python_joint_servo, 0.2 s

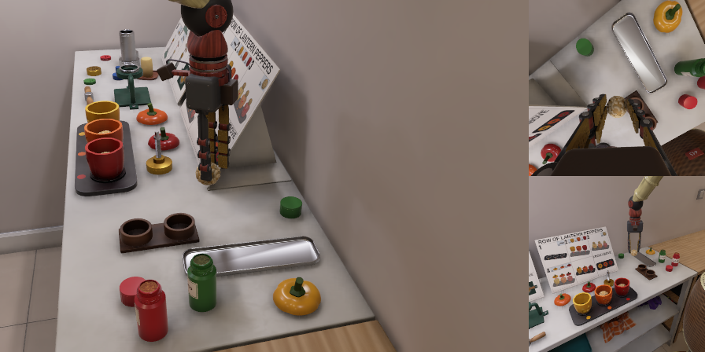R joints -13 20 28 91 -1 41 43, 598 124 137, 1 -1 -100, -50 -87 0, 41. Torso joints 297. Camera 478 -724 630, 22 83 -52, 97 -23 4
arm.servo_j([-0.219, 0.341, 0.486, 1.590, -0.015, 0.709, 0.756])
arm.gripper.move(0.041)
torso.move(0.297)

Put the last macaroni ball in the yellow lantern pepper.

arm.servo_j([-0.311, 0.311, 0.489, 1.616, -0.004, 0.716, 0.839])
arm.gripper.move(0.033)
